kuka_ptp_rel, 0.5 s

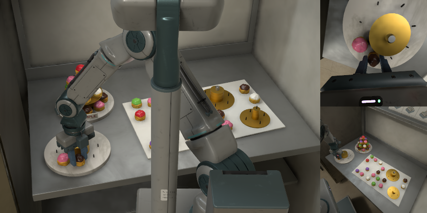R joints -40 43 21 105 -24 37 29, 350 415 39, 0 0 -100, 71 -71 0, 33. Torso joints 537. Camera -719 163 1068, 79 0 -61, 0 -100 1

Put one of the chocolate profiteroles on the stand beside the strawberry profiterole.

PTP_REL {A1 -0.18, A2 0.48, A3 -0.26, A4 -0.03, A5 -0.19, A6 -0.47, A7 0.14}
GRIP(29.2)
